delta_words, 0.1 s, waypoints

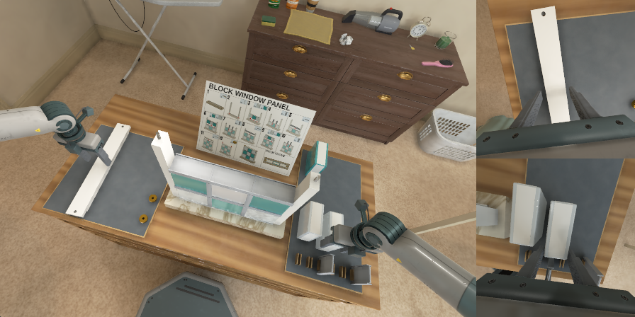R 398 779 111, 0 100 0, 97 0 -22, 57. L -458 815 415, -1 100 0, 98 1 -19, 69. Base. Camera 878, 9 87 48, 100 -10 0

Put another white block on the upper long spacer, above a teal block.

R right 1 near 1 tipaway 0 open 4 L left 1 ccw 1 B501500500
